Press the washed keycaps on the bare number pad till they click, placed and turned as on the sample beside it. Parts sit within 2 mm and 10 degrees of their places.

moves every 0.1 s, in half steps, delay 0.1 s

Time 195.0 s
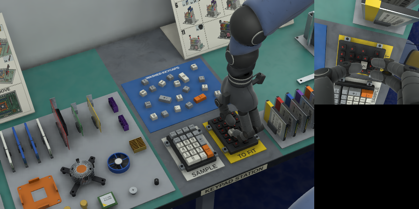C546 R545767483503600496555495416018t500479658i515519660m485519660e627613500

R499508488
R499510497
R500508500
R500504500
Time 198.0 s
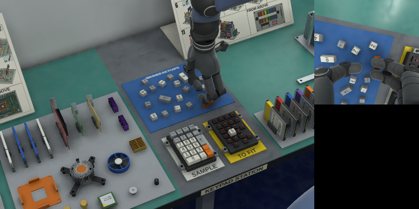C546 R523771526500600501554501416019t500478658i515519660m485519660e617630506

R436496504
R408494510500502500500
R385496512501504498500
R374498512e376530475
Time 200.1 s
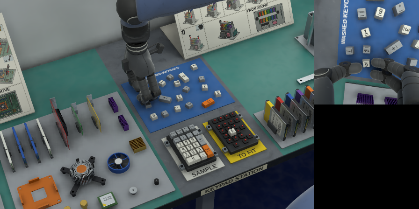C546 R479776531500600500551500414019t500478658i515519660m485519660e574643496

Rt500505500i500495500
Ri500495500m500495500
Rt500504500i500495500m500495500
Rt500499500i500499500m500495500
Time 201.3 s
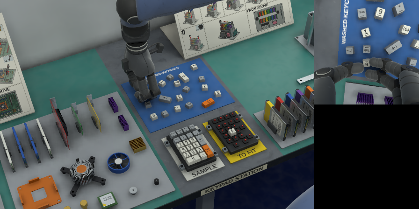C546 R479775531500600500551500414005t500483660i515515661m485507660e574643496

R499488497t500503497m500499499
R499474497t500504498i500495498m500498499
R502466496500502500500
R510464489500508500500
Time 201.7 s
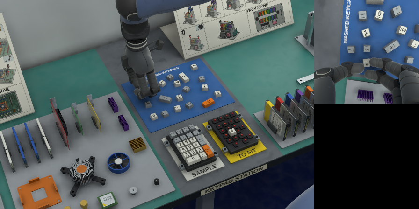C546 R479771531500600500551500414005t500483659i515515661m485506659e575640496

R523468480500518500500m500499500
R545474468500536500500i500494497
R566480457500554500500
R583490445500566500500e592504534
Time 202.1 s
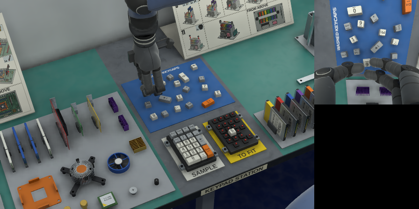C546 R487766525500600501532501405004t500483659i515515661m485505659e583637499

R594498439498574499500e599510533
R599500435498578499500
R598502432498578499500
R596500431498580499500
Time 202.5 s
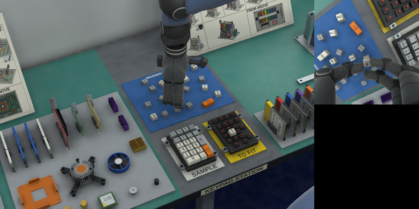C546 R510765511499600502468501405004t500483659i515515661m485505659e612639508

R597500434496580498500e594522517
R599500435496578498500e592518512
R599498435498578499500e592512507
R592500440498570499500e575484497
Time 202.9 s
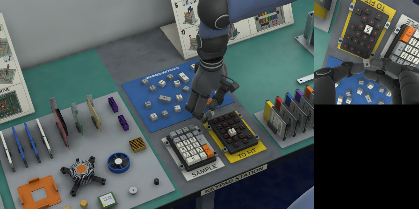C546 R532765498499600502420500440004t500483659i515515661m485505659e633642511

R579502448496560498500e561480494
R554502462496544498500
R533504478499526497500
R515504492499512497500
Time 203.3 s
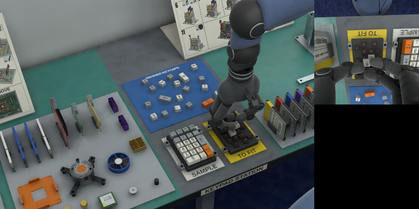C546 R544766490499600501405500469004t500483659i515515661m485505659e642640511

hold
hold
hold
R498500499498496499500
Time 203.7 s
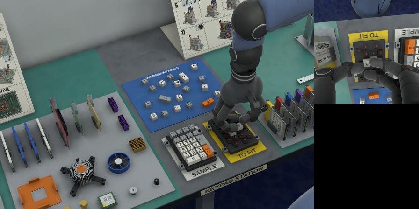C546 R546766490500600501404501472004t500483659i515515661m485505659e644640511

R498504499500492500500
R498506499
R499508497
R497510496
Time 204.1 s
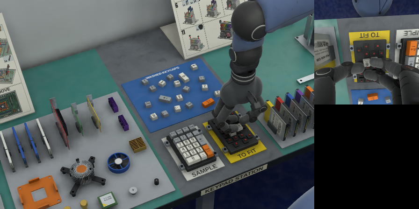C546 R546768490500600501405500469004t500483659i515515661m485505659e643641511

R497508496
R499504497
hold
hold
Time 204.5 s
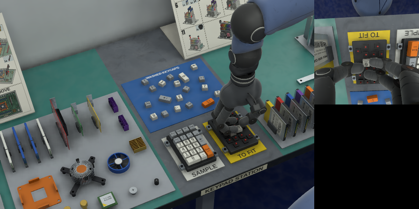C546 R545769490500600500405500469005t500483659i515515660m485505659e643642511

R499500497t500503499i500496499
R499498497t500501500i500499500
Rt500499500i500501500m500501500
R499496497t500498500i500503500m500503500
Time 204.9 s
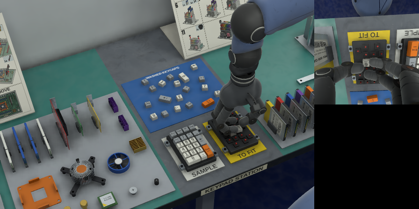C546 R545769490500600500405500469005t500482660i515515660m485505659e643642511

R499494497t500496499i500504500m500504500
R499492497t500495499i500506500m500508500
R499488497t500497499i500503500m500512501
R499484497t500499500
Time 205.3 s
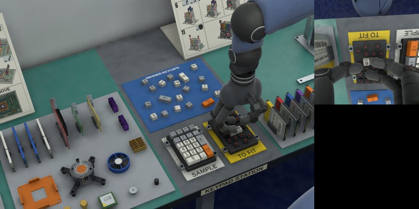C546 R545768490500600501405500469014t500478659i515519659m485510659e643642511

R499488497t500501500m500507501
hold
hold
R485500486496500507500
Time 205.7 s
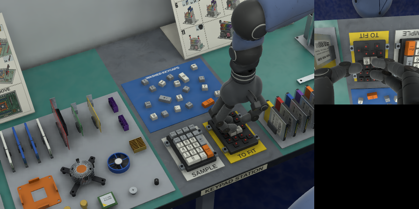C546 R545766490500600501405500469018t500478659i515520660m485519660e644641511

R473504473496500513500e519518503
R482506482497500510500
R492506494
R496508498
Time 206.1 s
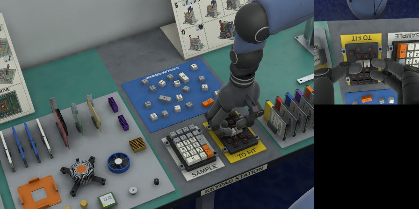C546 R542768487494600498405494469018t500479659i515520660m485519660e645643511

R498508499
R499506497
hold
R498504499
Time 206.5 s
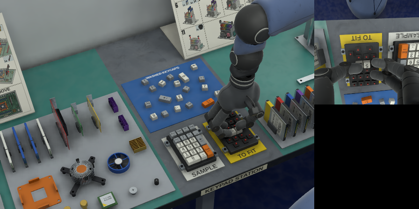C546 R542769487494600498405494469018t500479657i515520660m485519660e645644511

Rt500499502
R498502499
R498492499501500498500t500499503
R496484500502500496500
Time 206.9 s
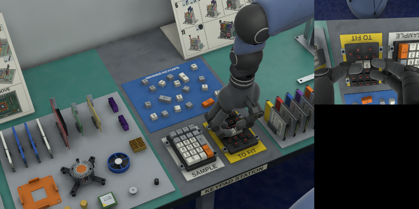C546 R542769487494600498405494469018t500480658i515520660m485519660e645644511

R487478509503500495500
R475476519504498493500t500500499
R452484539501496494500
R432494560501496494500e431496500
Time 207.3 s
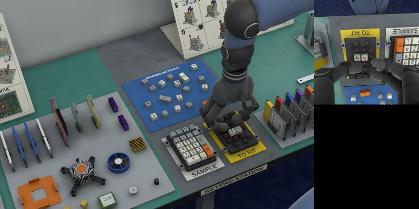C546 R538765490499600500405499467019t500479659i515520660m485519660e640641511

R418498576502496496500e423496498
R408496582503494499500e421502497
R409494585502494501500e422506495
R409494589502494501500e417510492
